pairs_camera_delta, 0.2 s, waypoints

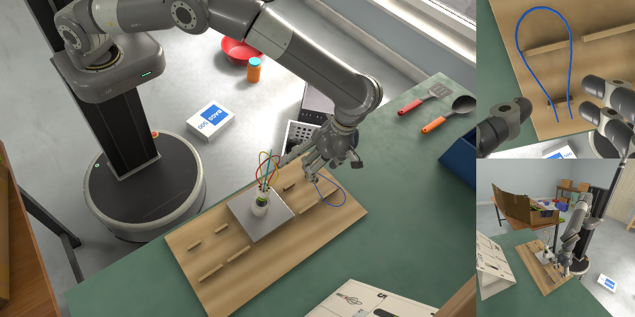R 242 22 904, -5 57 82, -95 22 -21, 49, tips 0 -37 176, 30 35 178, 0 35 178, -30 125 157. Base. Camera 841, 2 -56 -83

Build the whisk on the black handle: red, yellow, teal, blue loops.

position x=+0 y=+5 z=+7 grip=+1 thumb thumb_x=+0 thumb_y=+0 thumb_z=+0 index index_x=+0 index_y=+0 index_z=+0 middle middle_x=+0 middle_y=+0 middle_z=+0 ring ring_x=+0 ring_y=+0 ring_z=+0
